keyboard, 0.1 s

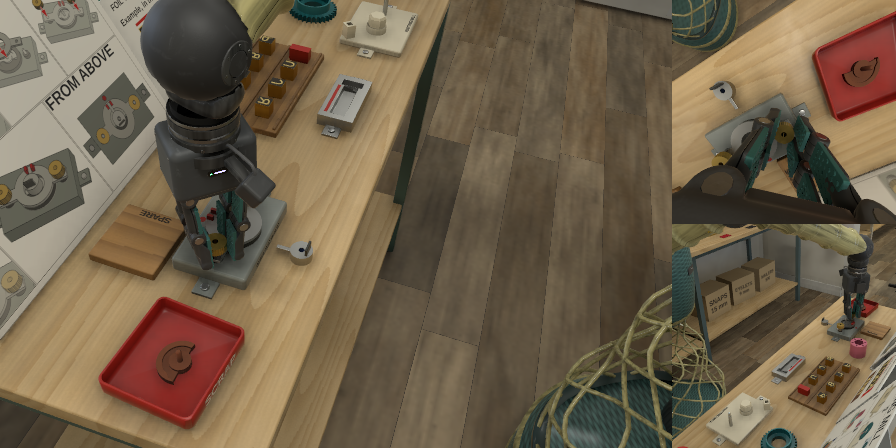R -86 513 453, 0 100 0, -89 0 -46, 21. Camera 567, 6 73 68, 100 -8 0

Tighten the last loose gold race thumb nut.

> e12 x21
